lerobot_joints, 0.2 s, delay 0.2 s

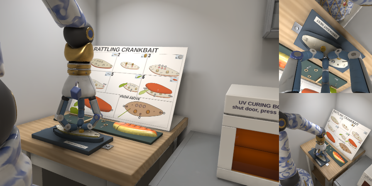R joints -34 13 -62 130 16 45 -95, 356 -124 27, -1 0 -100, 56 83 0, 12, tips 0 -15 133, 13 8 133, -10 6 132. Torso joints 449. Camera -202 -135 229, 95 -26 -18, -26 -97 4
{"j1.pos": -34.3, "j2.pos": 13.0, "j3.pos": -62.0, "j4.pos": 130.1, "j5.pos": 16.1, "j6.pos": 45.4, "j7.pos": -94.7, "grip.pos": 8, "thumb_x.pos": 0.0, "thumb_y.pos": -14.7, "thumb_z.pos": 132.8, "index_x.pos": 13.1, "index_y.pos": 8.1, "index_z.pos": 133.0, "middle_x.pos": -10.1, "middle_y.pos": 5.8, "middle_z.pos": 132.3, "t1.pos": 448.6}

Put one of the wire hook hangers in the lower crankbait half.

{"j1.pos": -34.7, "j2.pos": 13.0, "j3.pos": -62.0, "j4.pos": 129.4, "j5.pos": 16.0, "j6.pos": 46.0, "j7.pos": -94.2, "grip.pos": 10, "thumb_x.pos": 0.0, "thumb_y.pos": -15.2, "thumb_z.pos": 133.1, "index_x.pos": 13.4, "index_y.pos": 7.8, "index_z.pos": 132.8, "middle_x.pos": -13.0, "middle_y.pos": 8.2, "middle_z.pos": 132.3, "t1.pos": 448.6}
